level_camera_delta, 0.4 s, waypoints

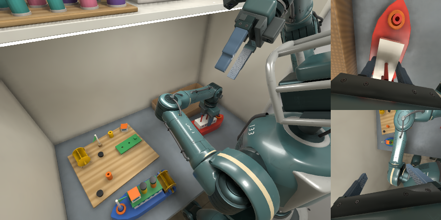R 140 166 311, -42 84 -34, 53 53 66, 110. L 238 648 617, 0 100 0, 47 0 -88, 52. Base. Camera 710, 1 68 73, 100 -2 0

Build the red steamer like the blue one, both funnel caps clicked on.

R500500500 L500500500500500500520
